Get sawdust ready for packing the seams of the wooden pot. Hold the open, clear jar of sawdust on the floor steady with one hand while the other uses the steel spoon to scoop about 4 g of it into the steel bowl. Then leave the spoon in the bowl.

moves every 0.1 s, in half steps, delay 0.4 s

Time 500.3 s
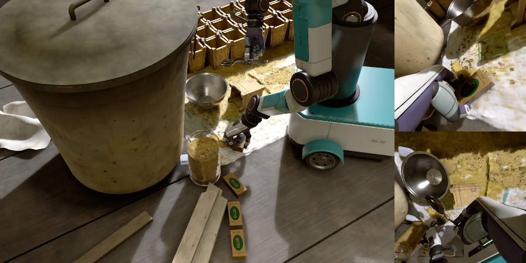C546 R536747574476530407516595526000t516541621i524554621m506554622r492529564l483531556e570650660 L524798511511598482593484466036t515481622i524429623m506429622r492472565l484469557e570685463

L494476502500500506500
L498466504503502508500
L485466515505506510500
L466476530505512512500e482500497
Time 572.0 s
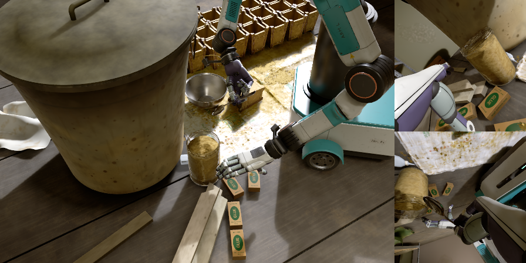C546 R520734504487509401563577499000t515541621i524553621m506555623r492529564l483531556e534671619 L522772456468594491592533521093t515536605i521372601m504370605r487369601l469377578e597666445

R500500500 L476488500526508524500
L476490500530510522500
L478490500531512516500
R500498500 L478490500531514512500
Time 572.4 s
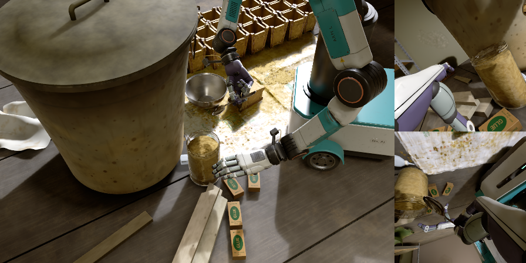C546 R520734503487509401563578499000t515541621i524553621m506555623r492529564l483531556e534671618 L515769456447585504582550528093t515536605i521372601m504370605r487369601l469377578e590669444

L480492499530516506500
L478492500532518502500
L480492501532518498500
L482494501532518494500
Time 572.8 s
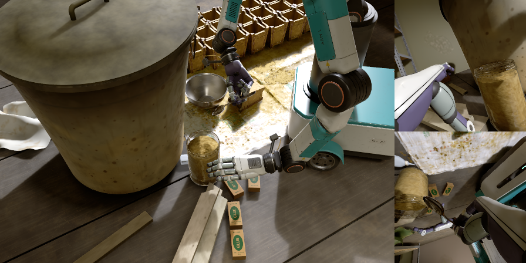C546 R520734503487509401563578499000t515541621i524553621m506555623r492529564l483531556e534671618 L510767457435572525576556534093t515536605i521372601m504370605r487369601l469377578e581671442

L484496501531518490500
L482496501529516486500
L484496501527516482500
L486498501527514480500
